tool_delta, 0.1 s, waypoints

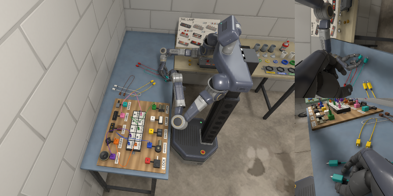R 176 1275 1253, 46 74 -49, -73 0 -69, 13, tips 15 27 124, 15 67 126, 6 43 74, -10 40 66, -21 39 60. L 175 1097 1049, -50 78 37, -59 0 -80, 13, tips 15 -27 124, 15 -67 126, 6 -44 74, -10 -40 66, -22 -39 59. Base. Camera 1289, 0 79 61, 100 0 0

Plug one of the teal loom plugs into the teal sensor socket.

R500500501500500500496t499504500i500495500m500500500r500500500l500501499 L500500500499500499501t500500500i500500499m500500499r500500500l500500500 B500500500
